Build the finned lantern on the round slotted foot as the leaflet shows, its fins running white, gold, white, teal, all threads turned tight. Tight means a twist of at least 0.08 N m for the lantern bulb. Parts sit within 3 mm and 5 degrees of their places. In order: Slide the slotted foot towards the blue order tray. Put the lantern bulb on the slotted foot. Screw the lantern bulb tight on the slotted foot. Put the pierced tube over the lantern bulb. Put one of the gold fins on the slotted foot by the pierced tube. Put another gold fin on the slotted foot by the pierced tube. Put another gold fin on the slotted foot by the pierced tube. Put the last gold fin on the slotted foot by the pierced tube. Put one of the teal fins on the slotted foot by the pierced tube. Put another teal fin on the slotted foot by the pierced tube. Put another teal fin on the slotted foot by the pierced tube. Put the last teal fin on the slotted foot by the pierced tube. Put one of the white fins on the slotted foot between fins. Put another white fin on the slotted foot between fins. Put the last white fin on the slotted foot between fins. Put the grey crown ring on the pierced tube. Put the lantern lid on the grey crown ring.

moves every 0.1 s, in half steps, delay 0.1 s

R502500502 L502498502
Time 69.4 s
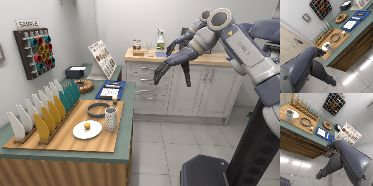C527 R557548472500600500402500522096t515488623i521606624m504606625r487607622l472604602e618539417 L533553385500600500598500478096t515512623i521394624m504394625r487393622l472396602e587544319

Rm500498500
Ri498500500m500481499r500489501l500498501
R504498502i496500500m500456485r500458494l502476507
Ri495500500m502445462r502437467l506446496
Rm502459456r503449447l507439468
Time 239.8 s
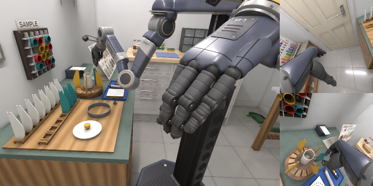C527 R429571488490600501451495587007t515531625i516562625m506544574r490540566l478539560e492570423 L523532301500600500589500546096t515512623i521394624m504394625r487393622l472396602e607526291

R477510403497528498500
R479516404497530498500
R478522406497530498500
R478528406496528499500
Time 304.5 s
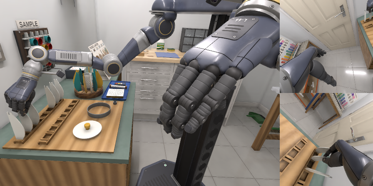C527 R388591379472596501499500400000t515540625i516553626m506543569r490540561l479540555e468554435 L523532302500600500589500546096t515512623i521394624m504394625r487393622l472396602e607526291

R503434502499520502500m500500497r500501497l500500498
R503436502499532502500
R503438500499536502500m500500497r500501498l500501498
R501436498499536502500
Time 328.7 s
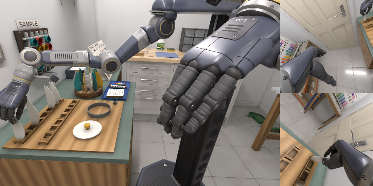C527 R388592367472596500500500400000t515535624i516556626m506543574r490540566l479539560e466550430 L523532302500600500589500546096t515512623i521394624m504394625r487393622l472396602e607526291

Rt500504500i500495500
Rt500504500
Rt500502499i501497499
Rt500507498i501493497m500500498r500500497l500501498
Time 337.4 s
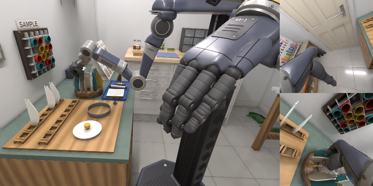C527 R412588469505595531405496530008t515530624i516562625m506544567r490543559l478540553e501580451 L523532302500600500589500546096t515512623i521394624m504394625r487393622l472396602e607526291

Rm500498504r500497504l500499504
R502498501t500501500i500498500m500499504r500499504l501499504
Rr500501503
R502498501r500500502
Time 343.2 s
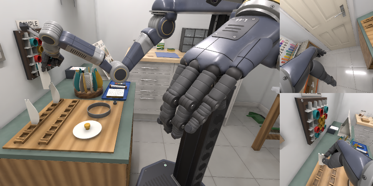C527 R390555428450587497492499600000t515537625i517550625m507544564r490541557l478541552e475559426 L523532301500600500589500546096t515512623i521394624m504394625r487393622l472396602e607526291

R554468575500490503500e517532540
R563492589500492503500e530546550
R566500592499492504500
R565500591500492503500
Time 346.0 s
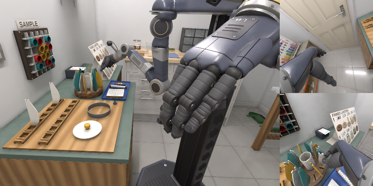C527 R438582500443579477457495590000t515537624i517550625m507545563r490543556l478541551e532584446 L523532302500600500589500546096t515512623i521394624m504394625r487393622l472396602e607526291

R502502501497500498500
R500506503491500496500
R502508504489500494500
R502510504489500494500
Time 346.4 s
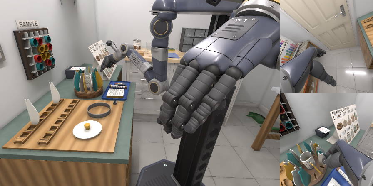C527 R438583499445579473457501590000t515537624i517550625m507545563r490543556l478541551e529584446 L523532302500600500589500546096t515512623i521394624m504394625r487393622l472396602e607526291

R502510504
R502510504
R505510504
R505506504
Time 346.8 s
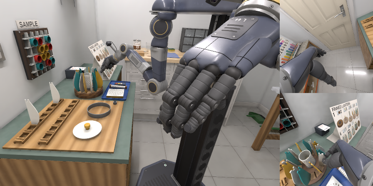C527 R438585500446579471457504590000t515537624i517550625m507545563r490543556l478541551e528584446 L523532302500600500589500546096t515512623i521394624m504394625r487393622l472396602e607526291

R506502505
R505502504501500498500
R500500500504500495500
R494500495504500491500
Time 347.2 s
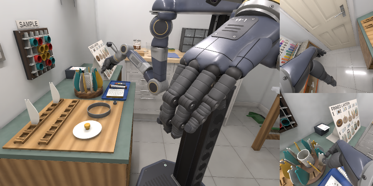C527 R439586500447580472457503590000t515537624i517550625m507545563r490543556l478541551e528584446 L523532302500600500589500546096t515512623i521394624m504394625r487393622l472396602e607526291

R491500496506500489500
R491502496504500491500
R491504496504500491500
R492504497504500491500
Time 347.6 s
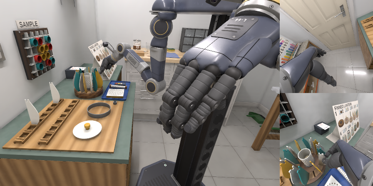C527 R437587499454585475458503591000t515537624i517550625m507545563r490543556l478541551e525584447 L523532302500600500589500546096t515512623i521394624m504394625r487393622l472396602e607526291

R492504497505500494500
R494506498504500495500
R496508499
R498510499
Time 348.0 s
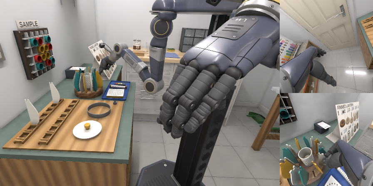C527 R435588498457587477458503591000t515537624i517550625m507545563r490543556l478541551e523584448 L523532302500600500589500546096t515512623i521394624m504394625r487393622l472396602e607526291

R500508500
R502504501501500498500
hold
hold
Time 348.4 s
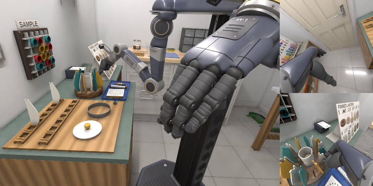C527 R435589498457588478458502591000t516538624i517550625m507545563r490543556l478541551e524584448 L524532302500600500589500546096t515512623i521394624m504394625r487393622l472396602e607526291

Rt501508498i500498499
Rt500502499i500499500
R502502501t500499500i500501500
Rt500498500i499503501
Rt500497500i499504501
Rt500496500i499506502m500500501
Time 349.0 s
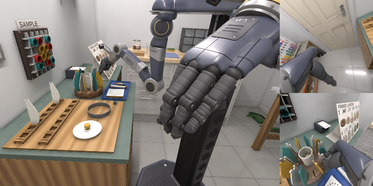C527 R435589498458588478458503591000t515535625i517551626m507545563r490543556l478541551e524584448 L523532302500600500589500546096t515512623i521394624m504394625r487393622l472396602e607526291

Rt500492500i498515501m500499505r500499504l500499504
Rt500496500i499512500m500498507l500499503
Rt500500499i500506499m500499506r500497504l501497504
Rt500503500i500500499m500501504r500499505l501499504
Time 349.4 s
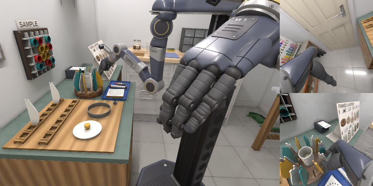C527 R435589498458588478458503591009t515529625i515563627m507543568r490542559l478540554e524584448 L523532302500600500589500546096t515512623i521394624m504394625r487393622l472396602e607526291

Ri500498499m500501503r500499505l501499504
Rr500501503
R500498503m500500502r500500502l500500502
Rm500500502
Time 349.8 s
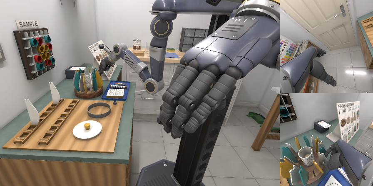C527 R435589498458588478458503591006t515532625i516562625m507544572r490540565l479539559e524584448 L523532302500600500589500546096t515512623i521394624m504394625r487393622l472396602e607526291

R506494505
R520478513
R531460518
R531444516
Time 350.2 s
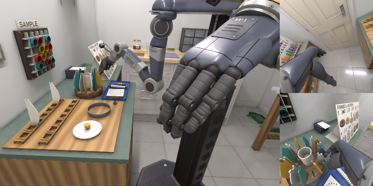C527 R438586500458588478458502591006t515532625i516562625m507544574r490540566l478539559e522584448 L523532302500600500589500546096t515512623i521394624m504394625r487393622l472396602e607526291

R523438512
R513448510
R505464504
R502482501
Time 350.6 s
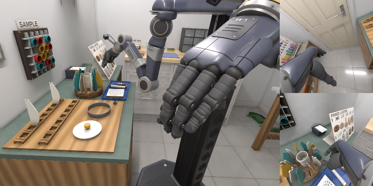C527 R442574502458588478458502591006t515532625i516562625m507544574r490540566l478539559e513583450 L523532302500600500589500546096t515512623i521394624m504394625r487393622l472396602e607526291

hold
hold
hold
B499499501
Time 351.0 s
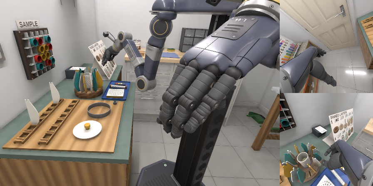C527 R442572502458588478458503591006t515532625i516562625m507544574r490540566l478539559e512583450 L523532302500600500589500546096t515512623i521394624m504394625r487393622l472396602e607526291

B495495507
B488487518
B481477530
B474469540
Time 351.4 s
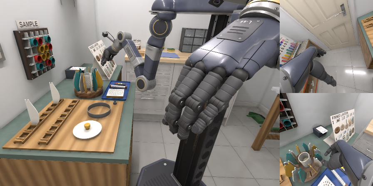C527 R440572501458588477455502589006t515532625i516562625m507544574r490540566l478539559e512583452 L527533303500600501588499548096t515512623i521394624m504394625r487393622l472396602e611526295

B468462549
B464456556
B462452561
B461451563
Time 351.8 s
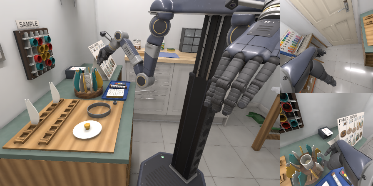C527 R433572503462588471443503582006t515532625i516562625m507544574r490540566l478539559e511583464 L548532320500600500580500560096t515512623i521394624m504394625r487393622l472396602e631525324

B461451563
B462453561
B465456557
B469462550
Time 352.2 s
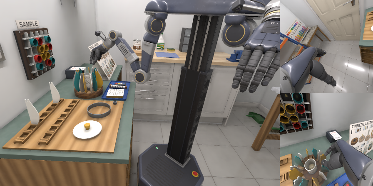C527 R422572503468588464428503569006t515532625i516562625m507544574r490540566l478539559e506583480 L570532346500600500567500575096t515512623i521394624m504394625r487393622l472396602e652526365

B474469541
B480477530
B487485519
B495494508
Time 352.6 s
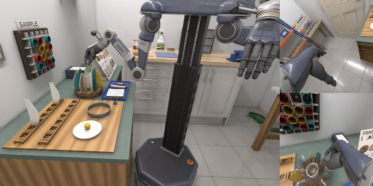C527 R414573502474588460419503559006t515532625i516562625m507544574r490540566l478539559e501583490 L582532367500600500556500583096t515512623i521394624m504394625r487393622l472396602e661526398

hold
hold
hold
hold
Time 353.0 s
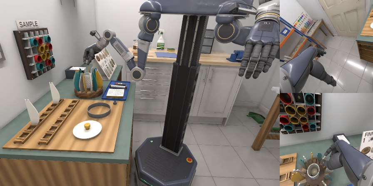C527 R414572500474588460419503558006t515532625i516562625m507544574r490540566l478539559e501583490 L583532366500600500555500583096t515512623i521394624m504394625r487393622l472396602e661526398

hold
hold
hold
hold
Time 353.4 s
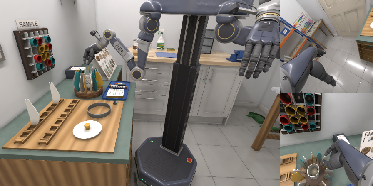C527 R414572501474588460419503558006t515532625i516562625m507544574r490540566l478539559e501583490 L583532367500600500555500583096t515512623i521394624m504394625r487393622l472396602e661526398

R495502478502510499500
R487504456503520497500
R481504438505526496500
R478504426506532495500
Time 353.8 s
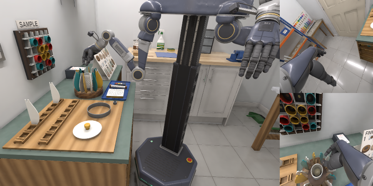C527 R412573494472589464425503566006t515532625i515562625m507544574r490540566l478539559e500583489 L583532367500600500555500583096t515512623i521394624m504394625r487393622l472396602e661526398

R478504420506534495500
R478504420506534495500
R477506425506534493500
R477510425506534493500
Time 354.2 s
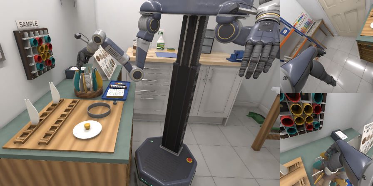C527 R407574479468591475442502581006t515532625i516562625m507544574r490540566l478539559e495581483 L583532366500600500555500583096t515512623i521394624m504394625r487393622l472396602e661526398

R477512425504532494500
R476514425503532492500
R476518425503534492500
R476522425503534492500
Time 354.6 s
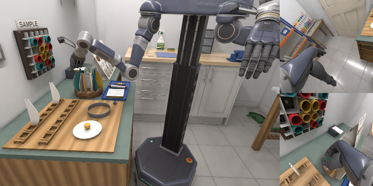C527 R402577462468594487465501594006t515532625i516562625m507544574r490540566l478539559e486574470 L583532367500600500555500583096t515512623i521394624m504394625r487393622l472396602e661526398

R476528427503532492500
R474532431500532491500
R467536440499528494500
R464540455500522496500
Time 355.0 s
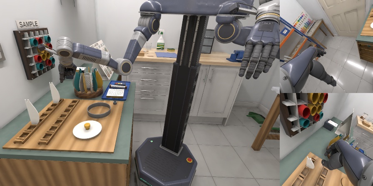C527 R396583446472596497490500600006t515532625i516562625m507544574r490540566l478539559e476561457 L583532366500600500555500583096t515512623i521394624m504394625r487393622l472396602e661526398

R468536477
R474526496499502498500
R486516504
R495506502
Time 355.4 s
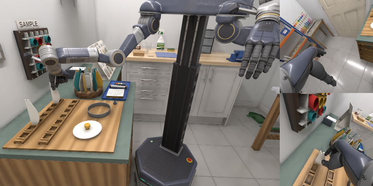C527 R389591439474597501501499600006t515532625i516562625m507544574r490540566l478539559e468550452 L583532366500600500555500583096t515512623i521394624m504394625r487393622l472396602e661526398

hold
hold
hold
Rt500506500i500496500
R502498504
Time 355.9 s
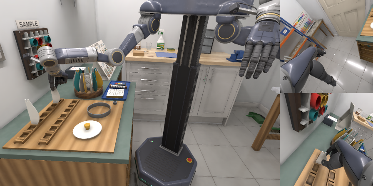C527 R388591439474597500500500600006t515532625i516562625m507544574r490540566l478539559e468549452 L583532367500600500555500583096t515512623i521394624m504394625r487393622l472396602e661526398

Rt500506500i501496500
Rt500506499i501495500
Rt500505499
Rt500505500i500495500
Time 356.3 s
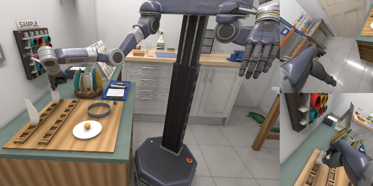C527 R388591439474597500500500600000t515539624i516557626m507544574r490540566l478539559e468550453 L583532367500600500555500583096t515512623i521394624m504394625r487393622l472396602e661526398

Rt500500499i500499500
Rt500504498i501495498m500500499r500500499l500500499
R501500502t501508496i502491496m500500497r500500497l501500497
Rt501508497i501492497
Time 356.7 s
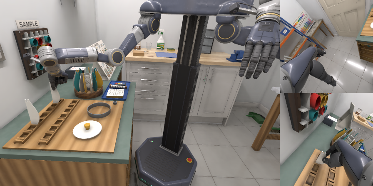C527 R388591439474597500500500600000t515540624i517555625m507544574r490540565l478539559e468550452 L583532367500600500555500583096t515512623i521394624m504394625r487393622l472396602e661526398

Rm500500497r500500497l501501497
Rm500500497r500500497l501501497
Rm500500497
Rm500500497r500500497l500500498
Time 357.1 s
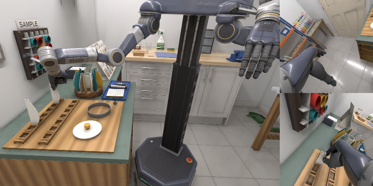C527 R388591439474597500500500600000t515541624i516554625m507544570r490540561l479540555e468550452 L583532367500600500555500583096t515512623i521394624m504394625r487393622l472396602e661526398

hold
Rm500500497r500501497l500500498
R501484502498498501500
R502458504498494501500m500500497l500501498
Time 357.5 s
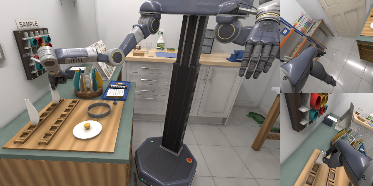C527 R388590439474597500500500600000t515541624i516554625m507544566r490541558l479540552e468550452 L583532367500600500555500583096t515512623i521394624m504394625r487393622l472396602e661526398

R502444504500486500500
R502446504501474502500m500501498r500501499l500501499
R502452504501466502500
R502456504501462502500
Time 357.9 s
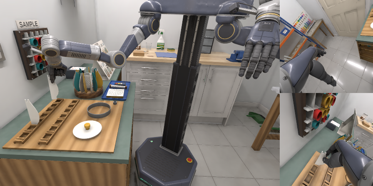C527 R388579439474596495482500598000t515541624i516554625m507545564r490542557l478541551e471554454 L583532367500600500555500583096t515512623i521394624m504394625r487393622l472396602e661526398

R499456503501462502500t501507498m500500499r499501499l500501500
R499456503500464500500
R500454504501464502500
R500456504499464503500
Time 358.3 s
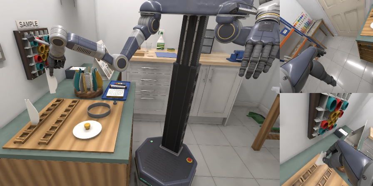C527 R388569439475596488454499589000t515541624i516554625m507545563r490542556l478542551e472558457 L583532367500600500555500583096t515512623i521394624m504394625r487393622l472396602e661526398

R500456504499464503500
R500456504499464503500
R500456504498464501500
R499454503500462500500
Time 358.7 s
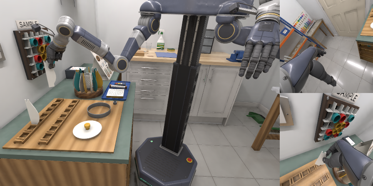C527 R388560440478596482434499575000t515541624i516554625m507545563r490542556l478542551e472559458 L583532367500600500555500583096t515512623i521394624m504394625r487393622l472396602e661526398

R500454504499462503500
R501458506499464503500
R500462509498464501500
R498466514498464501500
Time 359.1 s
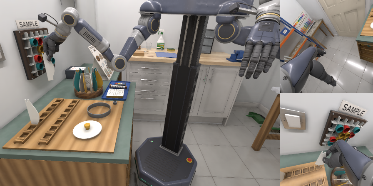C527 R388550440484595475414499550000t515541624i516554625m507545563r490542556l478542551e469558460 L583532367500600500555500583096t515512623i521394624m504394625r487393622l472396602e661526398

R499472522498464501500
R500478530498462501500
R499486538498462501500
R499494542498464501500
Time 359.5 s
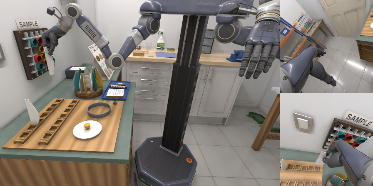C527 R388545446491595470403498524000t515541624i516554625m507545563r490542556l478542551e465558464 L583532367500600500555500583096t515512623i521394624m504394625r487393622l472396602e661526398

R501496546498464501500
R499496547498464501500
R499496547498464501500
R499498547498462501500
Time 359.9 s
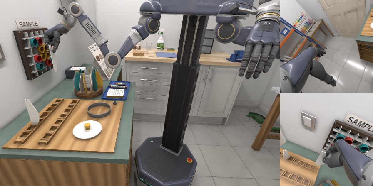C527 R388544454498595468400498499000t515541624i516554625m507545563r490542556l478542551e463558469 L583532367500600500555500583096t515512623i521394624m504394625r487393622l472396602e661526398

R499498547498462501500
R500498548497464499500
R501496546497464499500
R501496546498464501500
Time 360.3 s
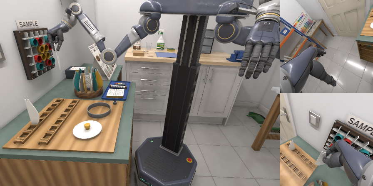C527 R388544465509594468405498468000t515541624i516554625m507545563r490542556l478542551e456554478 L583532367500600500555500583096t515512623i521394624m504394625r487393622l472396602e661526398

R499496547498464501500
R499498547497464499500
R500496544497464499500
R500496544498462501500e476474554
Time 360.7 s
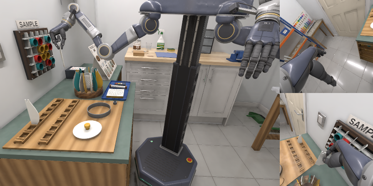C527 R388543475518594470418497442000t515541624i516554625m507545563r490542556l478542551e450548486 L583532367500600500555500583096t515512623i521394624m504394625r487393622l472396602e661526398

R500496544500462500500e481482585
R501496546499464498500e487480598
R501496546497464499500e490472592
R500498544497464499500e494464584
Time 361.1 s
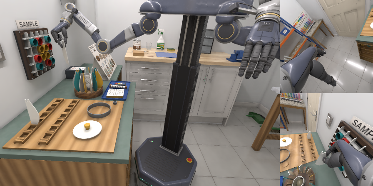C527 R388543485526594476439497421000t515541624i516554625m507545563r490542556l478542551e446543505 L583532367500600500555500583096t515512623i521394624m504394625r487393622l472396602e661526398

R502506543497464499500e495460572 L503500501
R503518542497464499500e498460560
R505544537498470501500e504482540
R508578527498480501500e511514519
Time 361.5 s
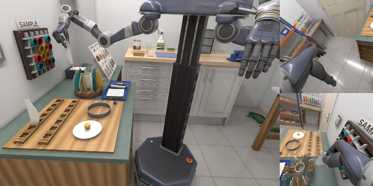C527 R388548494532593483461496408000t515541624i516554625m507545563r490542556l478542551e446536519 L583532367500600500555500583096t515512623i521394624m504394625r487393622l472396602e661526398

R508598514500488500500
R509604505500494500500
R513600499
R520592496
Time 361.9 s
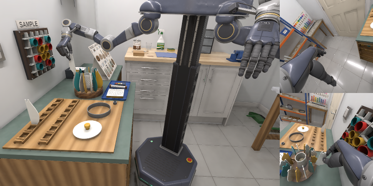C527 R390571496534593484467496406000t515541624i516554625m507545563r490542556l478542551e451545519 L583532367500600500555500583096t515512623i521394624m504394625r487393622l472396602e661526398

R526568495
R534536493
R528512494
R516502497
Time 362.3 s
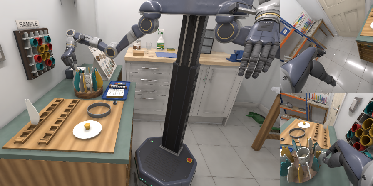C527 R396581495533593484467496406000t515541624i516554625m507545563r490542556l478542551e456553518 L583532367500600500555500583096t515512623i521394624m504394625r487393622l472396602e661526398

R506500499
hold
hold
hold
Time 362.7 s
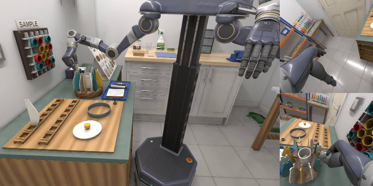C527 R397581494533593484467496406000t515541624i516554625m507545563r490542556l478542551e457555518 L583532367500600500555500583096t515512623i521394624m504394625r487393622l472396602e661526398

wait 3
R504498500
hold
R503498501
hold
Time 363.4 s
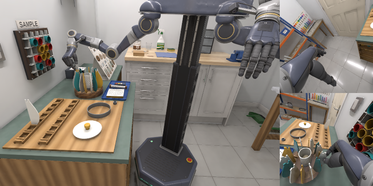C527 R397581494533593484467496406000t515541624i516554625m507545563r490542556l478542551e457555517 L583532367500600500555500583096t515512623i521394624m504394625r487393622l472396602e661526398

hold
R501500502
R502506504
R502508505
R502510504503500501500
R501510502
